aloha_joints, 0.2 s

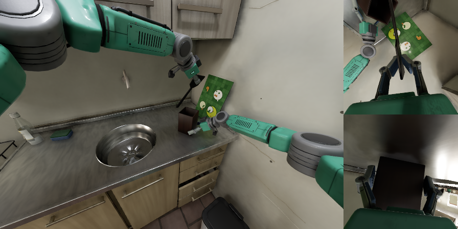R joints 77 19 84 47 -47 -36 -60, 751 -101 872, 39 69 -62, -87 49 0, 104. L joints 126 -4 51 60 -49 -34 -23, 704 -85 1204, 59 -44 -68, 81 38 46, 4. Torso joints 335. Base. Camera 135 3 1360, 85 5 -53, 6 -100 0
[2.208, -0.067, 0.892, 1.043, -0.860, -0.591, -0.395, 0.03, 1.340, 0.328, 1.471, 0.814, -0.822, -0.620, -1.052, 0.89, 0.335, 0.000, 0.000, 0.000]

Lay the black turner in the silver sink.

[2.251, 0.020, 0.874, 1.151, -0.891, -0.671, -0.383, 0.00, 1.337, 0.326, 1.471, 0.810, -0.822, -0.620, -1.054, 0.72, 0.335, 0.000, 0.000, 0.000]
